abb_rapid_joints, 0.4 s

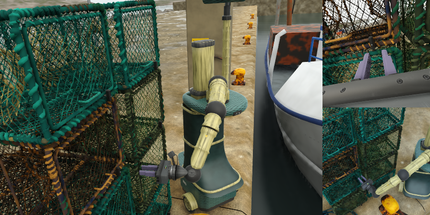R joints 37 85 -24 56 -76 71 139, 350 -633 777, -60 -80 0, -80 60 0, 26. Torso joints 567. Camera 1242 -910 1478, -84 37 -40, 43 90 -8
MoveAbsJ [36.6,85.2,-24.2,56.0,-75.5,70.6,138.9], vmax, fine, tool0;
g_MoveTo 26.1;
Set_torso [566.9];

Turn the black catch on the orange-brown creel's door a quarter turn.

MoveAbsJ [43.3,89.9,-25.6,44.3,-75.6,67.9,133.1], vmax, fine, tool0;
g_MoveTo 26.4;
